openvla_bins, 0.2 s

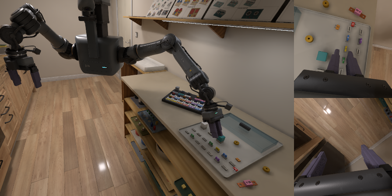R -549 -66 685, -5 88 47, 99 11 -9, 94. L 347 180 736, 22 97 -3, -87 19 -45, 22. Base. Camera 572, 5 -88 -47

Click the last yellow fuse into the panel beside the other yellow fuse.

128 128 128 128 128 128 255 130 148 116 116 136 125 59 128 128 128
